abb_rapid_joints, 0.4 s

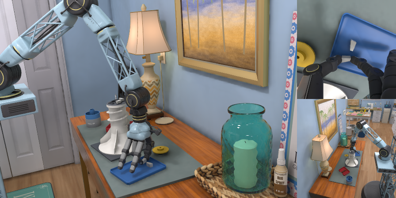R joints 33 51 -13 106 23 25 93, 528 -458 800, 0 0 -100, -91 -42 0, 20, tips 0 -24 175, 30 116 164, 0 20 178, -30 119 162. Torso joints 562. Camera -22 -1596 1414, 45 85 -26, 87 -49 -8
MoveAbsJ [32.8,51.2,-13.2,105.6,22.7,25.0,93.5], vmax, fine, tool0;
g_MoveTo 20.1;
Set_thumb [0.0,-23.8,175.1];
Set_index [30.3,116.2,164.3];
Set_middle [0.0,19.5,177.6];
Set_ring [-30.3,118.8,162.1];
Set_torso [561.7];

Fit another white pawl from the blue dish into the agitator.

MoveAbsJ [31.5,44.7,-13.6,108.7,18.4,28.0,90.2], vmax, fine, tool0;
g_MoveTo 5.4;
Set_thumb [0.0,-13.1,171.3];
Set_index [30.3,109.1,169.0];
Set_middle [0.0,2.5,170.9];
Set_ring [-30.3,105.6,170.9];
